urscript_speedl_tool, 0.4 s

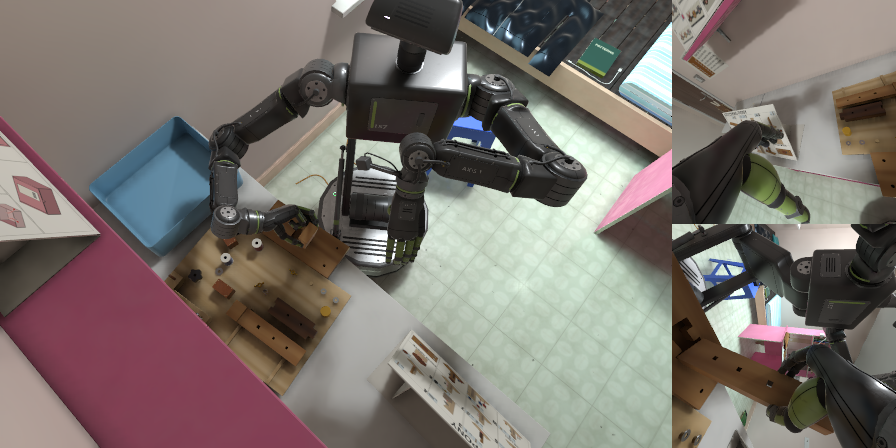R -71 1069 382, 69 59 -41, 58 -11 81, 44, tips 17 17 125, 24 76 126, 6 76 125, -10 43 56, -22 42 51. L 138 910 323, 0 100 0, 11 0 99, 96, tips 15 12 123, 21 -106 124, 4 -106 125, -13 -107 122, -28 -104 102. Base. Camera 1261, 1 93 36, 100 -1 0

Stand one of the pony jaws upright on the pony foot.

speedl(in_tool([0.042, 0.041, -0.040, 0.10, -0.30, -0.21]), a=5) # right
rq_move(178) # right
set_thumb([0.000, 0.000, 0.000]) # right
set_index([0.000, 0.000, 0.000]) # right
set_middle([0.000, 0.000, 0.000]) # right
set_ring([0.000, 0.000, 0.000]) # right
set_little([0.000, 0.000, 0.000]) # right
speedl(in_tool([0.000, 0.001, 0.000, 0.00, 0.00, 0.00]), a=5) # left
rq_move(0) # left
set_thumb([0.000, 0.000, 0.000]) # left
set_index([0.000, 0.000, 0.000]) # left
set_middle([0.000, 0.000, 0.000]) # left
set_ring([0.000, 0.000, 0.000]) # left
set_little([0.000, 0.000, 0.000]) # left
set_base([0.000, 0.000, 0.000])
